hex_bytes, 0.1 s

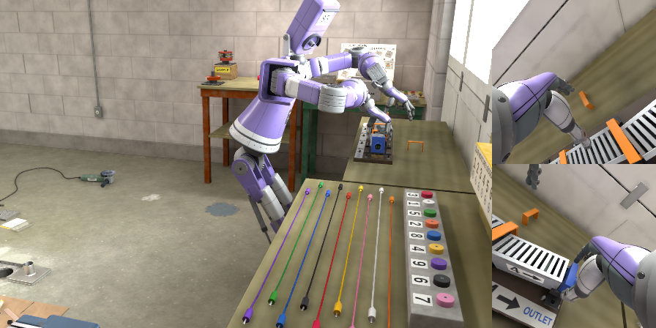R 554 507 1923, 0 100 1, 96 1 -27, 45, tips 15 6 125, 15 87 126, 6 44 74, -10 40 66. L 677 459 2100, 4 99 9, -95 1 32, 96, tips 15 12 123, 24 -106 124, 7 -106 125, -10 -41 66. Base. Camera 1499, 0 31 95, 100 0 0

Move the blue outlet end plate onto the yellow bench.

80080080080080080094780281E8008017E5800800800800800800800800800800800800800000800800800800800800800800800800800800800800800
